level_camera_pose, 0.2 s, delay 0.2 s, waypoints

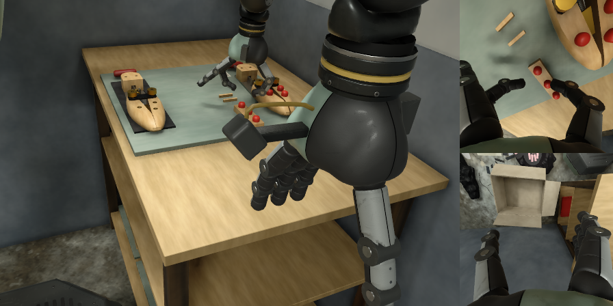R 95 247 261, 0 100 0, -41 0 91, 126, tips 0 -75 145, 23 74 147, 0 74 147, -23 74 147. L 55 399 927, -5 100 2, 96 6 -27, 38, tips 0 32 132, 23 -101 131, 0 -25 130, -23 -102 129. Base. Camera 467, 3 53 85, 100 -6 0
R524562315500600500459500591126t500500500i500500500m500500500r500500500 L514600482495600502596506473038t500500500i500500500m500500500r500500500 B500500500

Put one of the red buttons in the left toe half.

L514600482494600502596506472040t500498498i500498498m500497501r500499499
